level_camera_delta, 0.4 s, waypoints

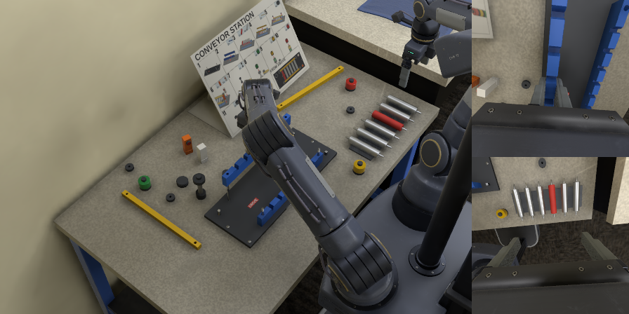R 465 1180 1271, 0 100 0, 65 0 76, 110. L 20 1327 1125, 0 100 0, 77 0 -63, 16. Base. Camera 1447, -3 77 64, 100 3 0

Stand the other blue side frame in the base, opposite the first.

R500500500500500500500 L499522499500500500484 B500500500
